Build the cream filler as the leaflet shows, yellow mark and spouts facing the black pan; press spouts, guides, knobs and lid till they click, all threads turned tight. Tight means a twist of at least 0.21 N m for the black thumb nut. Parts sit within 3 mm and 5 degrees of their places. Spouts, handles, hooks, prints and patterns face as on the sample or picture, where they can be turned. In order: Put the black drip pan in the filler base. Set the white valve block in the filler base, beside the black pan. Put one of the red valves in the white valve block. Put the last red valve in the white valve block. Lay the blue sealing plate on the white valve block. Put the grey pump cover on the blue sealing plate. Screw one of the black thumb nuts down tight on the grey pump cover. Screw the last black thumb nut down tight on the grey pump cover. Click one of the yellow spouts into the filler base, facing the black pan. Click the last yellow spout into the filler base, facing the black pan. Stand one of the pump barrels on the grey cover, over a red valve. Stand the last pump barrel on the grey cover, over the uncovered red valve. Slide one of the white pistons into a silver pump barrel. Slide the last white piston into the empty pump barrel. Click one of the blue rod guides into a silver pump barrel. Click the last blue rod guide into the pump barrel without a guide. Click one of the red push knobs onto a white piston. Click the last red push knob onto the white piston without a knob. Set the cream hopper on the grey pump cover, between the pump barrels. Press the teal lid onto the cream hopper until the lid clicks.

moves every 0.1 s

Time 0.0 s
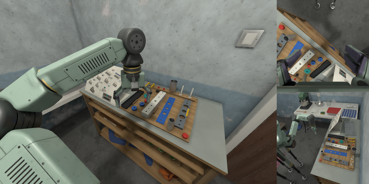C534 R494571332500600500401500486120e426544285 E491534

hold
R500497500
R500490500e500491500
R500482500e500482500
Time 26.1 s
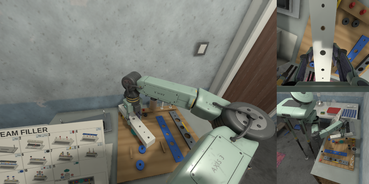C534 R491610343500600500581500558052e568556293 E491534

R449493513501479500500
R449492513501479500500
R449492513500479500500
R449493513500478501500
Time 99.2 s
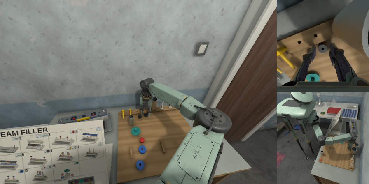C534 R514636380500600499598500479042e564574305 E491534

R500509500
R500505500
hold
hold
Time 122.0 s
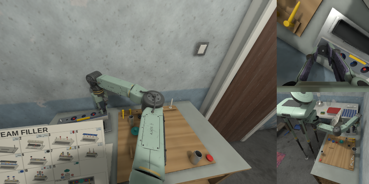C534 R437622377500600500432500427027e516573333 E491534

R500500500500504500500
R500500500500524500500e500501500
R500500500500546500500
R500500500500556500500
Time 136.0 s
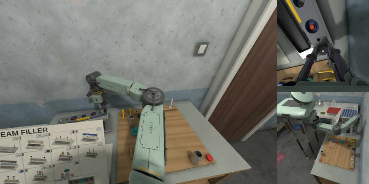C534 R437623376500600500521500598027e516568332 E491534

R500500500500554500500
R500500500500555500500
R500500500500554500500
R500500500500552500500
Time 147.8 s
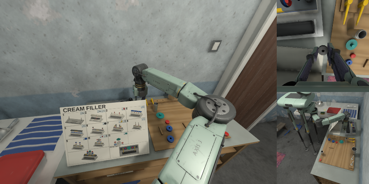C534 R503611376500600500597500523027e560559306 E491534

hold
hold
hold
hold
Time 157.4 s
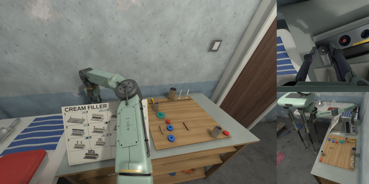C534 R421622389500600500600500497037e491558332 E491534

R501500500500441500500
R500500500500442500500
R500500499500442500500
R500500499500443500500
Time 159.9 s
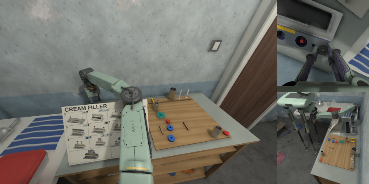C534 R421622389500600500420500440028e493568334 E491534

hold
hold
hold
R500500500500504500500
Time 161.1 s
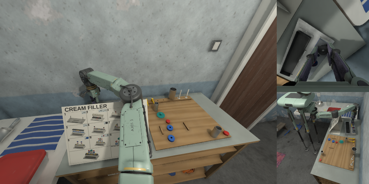C534 R421622389500600500430500571027e493564333 E491534

R500500500500559500500
R500500500500557500500
R500500500500558500500
R500500500500559500500
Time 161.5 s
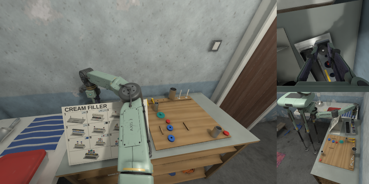C534 R421622389500600500499500600027e492562333 E491534

R500500501500558500500
R500500501500557500500
R500500501500558500500e497490497
R500500501500558500500
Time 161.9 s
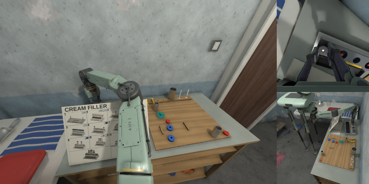C534 R421622389500600500583500556027e491559332 E491534

R500500501500558500500
R501500501500559500500
R501500501500558500500
R501500501500557500500
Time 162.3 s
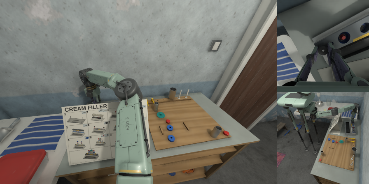C534 R421622389500600500599500484027e490556331 E491534

R501500500500559500500
R501500500500558500500
R501500500500557500500
R501500500500559500500
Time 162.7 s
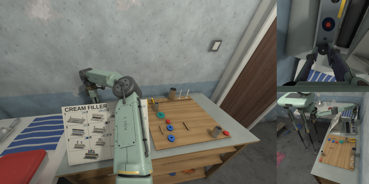C534 R421622389500600500551500414027e489554330 E491534

R501500500500558500500
R501500500500555500500
R501500500500534500500
R500500500500511500500
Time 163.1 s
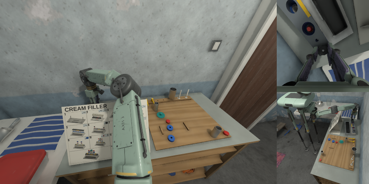C534 R421622389500600500470500405027e488551329 E491534

hold
R500500500500500500500
R500500500500500500510
hold
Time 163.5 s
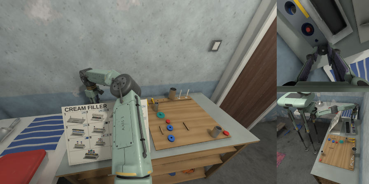C534 R421622389500600500469500405029e488551329 E491534

hold
R500500500
R500500500500496500500
R500500500500477500500
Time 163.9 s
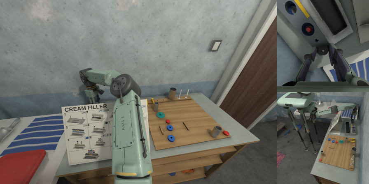C534 R421622389500600500471500404037e488551329 E491534

R500500500500457500500
R500500500500447500500
R500500500500444500500
R500500500500445500500
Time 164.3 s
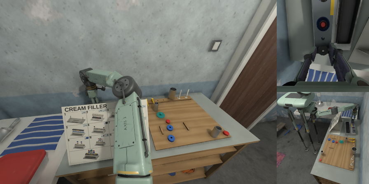C534 R421622389500600500542500409037e490554330 E491534

R499500500500444500500
R499500500500446500500
R500500499500445500500
R500501500500445500500
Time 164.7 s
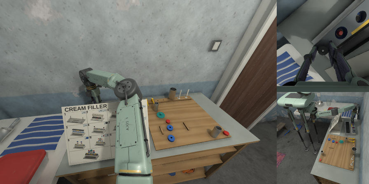C534 R421622389500600500595500470037e491557331 E491534

R500500500500444500500
R500500500500444500500
R500500499500444500500
R500500499500445500500
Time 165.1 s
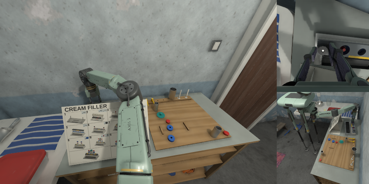C534 R421622389500600500591500542037e491560332 E491534

R501500500500445500500
R500500500500444500500
R500501500500444500500
R500500500500445500500
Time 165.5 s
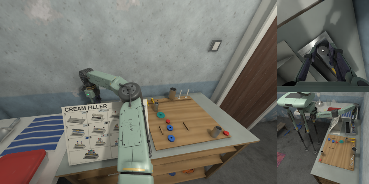C534 R421622389500600500530500595037e492563333 E491534

R500500500500446500500
R500500500499445500500
R500500500500444500500
R500500500500444500500
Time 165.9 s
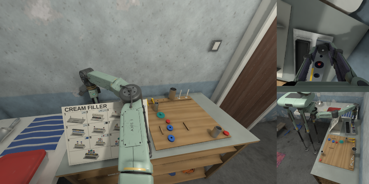C534 R421622389500600500441500581037e493565333 E491534

R501500500500445500500
R500500500500446500500
R500500500500445500500
R500500501500445500500
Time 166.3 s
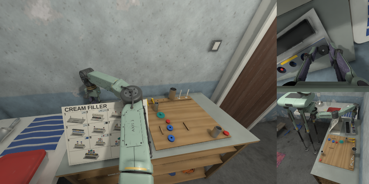C534 R422622389500600500402500520037e493567334 E491534

R500500501500449500500
R500501500500468500500
R500501500500489500500
R500500500
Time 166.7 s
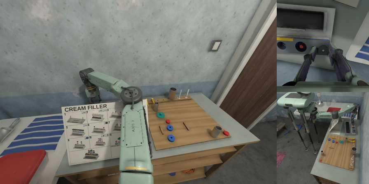C534 R422622389500600500408500462037e493568334 E491534

hold
R500500500500500500483
hold
hold
hold
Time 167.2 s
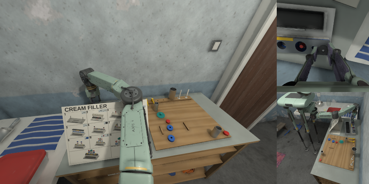C534 R421622389500600500408500461028e493568334 E491534

hold
hold
hold
R500500500500500500490
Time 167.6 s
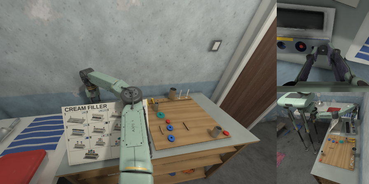C534 R421622389500600500408500462027e493568334 E491534

R500500500500504500500
R501500500500523500500e500493499
R501500500500544500500
R501500500500554499500
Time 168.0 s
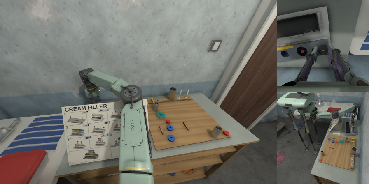C534 R422622389500600500400500495027e493566334 E491534

R500500500500555499500
R500500500500554500500
R500500500500555500500
R500500500500556499500
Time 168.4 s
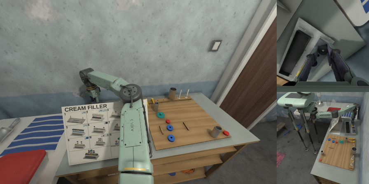C534 R422622389500600500429500570027e493564333 E491534

R500500500500556500500
R500500500500555500500
R500500500500556500500
R500500500500555500500
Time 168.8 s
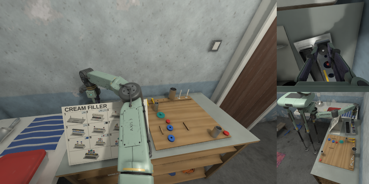C534 R421622389500600500505500600027e493562333 E491534

R500500501500555500500
R500500501500554500500
R500500501500555500500
R500500501500555500500
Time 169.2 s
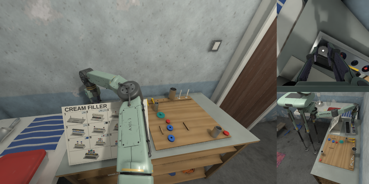C534 R421622389500600500577500564027e492560332 E491534

R500500501500556500500
R500500501500556500500
R500500501500556500500
R501500501500556500500
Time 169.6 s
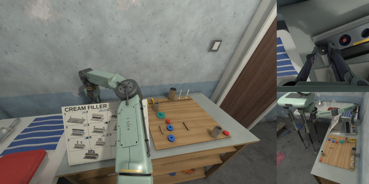C534 R421622389500600500599500485027e491558332 E491534

R501500501500555500500
R501500501500555500500
R501500501500556500500
R501500501500555500500
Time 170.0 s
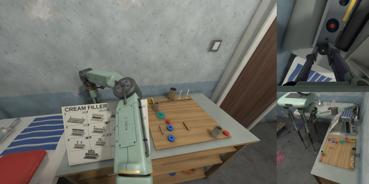C534 R421622389500600500556500417027e490555331 E491534

R501500501500555500500
R501500500500555500500
R501500500500551500500e496490496
R501500500500532500500
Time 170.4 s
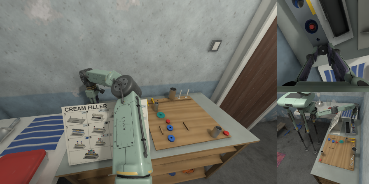C534 R421622389500600500478500402027e488552329 E491534

R501500500500511500500
hold
hold
R501500500500500499510
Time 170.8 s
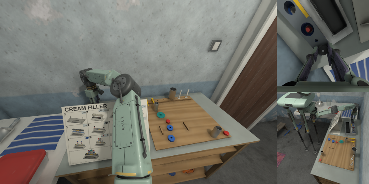C534 R421622389500600500468500405027e488551329 E491534

hold
hold
hold
hold
hold
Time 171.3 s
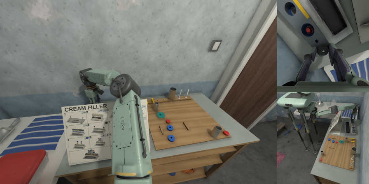C534 R422622389500600500468500405037e488551329 E491534

R499500500500487500500
R499500500500465500500
R500500500500450501500
R500500500500445501500
